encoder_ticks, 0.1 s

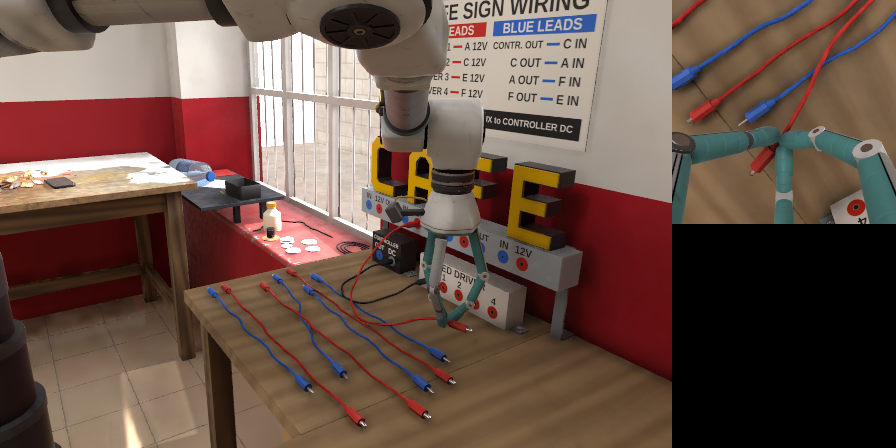R joints 100 49 -122 98 91 -63 23, 600 -313 56, 3 0 -100, 91 41 2, 0, tips 0 -11 199, 1 1 199, -6 4 198. Torso joints 390. Base. Camera 53 -809 433, 54 78 -30, 82 -57 0
3182,2607,659,3163,3081,1331,2310,0,0,-11,199,1,1,199,-6,4,198,390,0,0,2048

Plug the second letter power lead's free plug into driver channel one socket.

3184,2568,667,3173,3069,1335,2113,6,0,2,195,-16,-9,191,7,-4,193,388,0,0,2048
